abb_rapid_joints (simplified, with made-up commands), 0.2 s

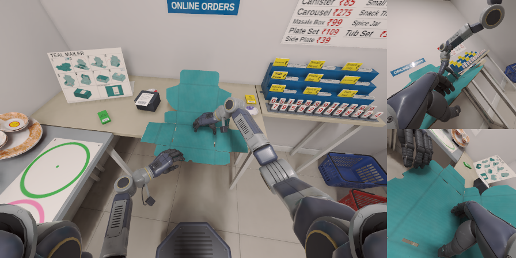R joints 15 48 -39 59 57 -74 -62, 594 -64 871, 10 -3 -99, 23 97 -1, 89, tips 15 -5 124, 21 99 126, 4 99 125, -13 99 122, -28 99 105. L joints 5 -15 5 96 88 -61 -95, 414 68 861, 45 -56 -70, -44 54 -72, 37, tips 15 -21 125, 21 -72 125, 4 -73 125, -12 -73 122, -27 -75 109. Torso joints 613. Base. Head 0 50. Camera 111 1 1470, 64 0 -77, 0 -100 0
T_ROB_R: MoveAbsJ [14.5,47.9,-39.3,58.6,57.1,-74.1,-62.4], v10, fine, tool0;
T_ROB_R: g_MoveTo 89.0;
T_ROB_R: Set_thumb [14.9,-5.2,124.3];
T_ROB_R: Set_index [21.3,98.9,125.6];
T_ROB_R: Set_middle [3.6,98.8,125.4];
T_ROB_R: Set_ring [-12.5,99.0,121.8];
T_ROB_R: Set_little [-27.7,98.9,105.2];
T_ROB_L: MoveAbsJ [5.3,-14.8,5.2,96.4,87.9,-60.8,-95.4], v10, fine, tool0;
T_ROB_L: g_MoveTo 36.7;
T_ROB_L: Set_thumb [15.2,-20.9,124.7];
T_ROB_L: Set_index [21.5,-72.4,125.4];
T_ROB_L: Set_middle [4.3,-72.7,125.0];
T_ROB_L: Set_ring [-12.4,-73.1,121.7];
T_ROB_L: Set_little [-27.5,-75.0,109.5];
Set_torso [612.9];
Set_base [0.0,0.0,0.0];
Set_head [-0.1,50.1];

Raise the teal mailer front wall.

T_ROB_R: MoveAbsJ [13.8,47.1,-39.0,55.9,57.4,-71.9,-64.5], v80, fine, tool0;
T_ROB_R: g_MoveTo 88.6;
T_ROB_R: Set_thumb [14.9,-5.1,124.4];
T_ROB_R: Set_index [21.2,98.8,125.6];
T_ROB_R: Set_middle [3.6,98.9,125.4];
T_ROB_R: Set_ring [-12.5,98.6,121.8];
T_ROB_R: Set_little [-27.6,98.8,105.7];
T_ROB_L: MoveAbsJ [5.3,-14.4,5.2,95.8,88.0,-60.9,-95.6], v20, fine, tool0;
T_ROB_L: g_MoveTo 36.3;
T_ROB_L: Set_thumb [15.3,-21.0,124.7];
T_ROB_L: Set_index [21.5,-72.6,125.4];
T_ROB_L: Set_middle [4.3,-72.0,125.4];
T_ROB_L: Set_ring [-12.4,-73.0,121.7];
T_ROB_L: Set_little [-27.4,-74.9,109.5];
Set_base [0.2,0.0,0.0];
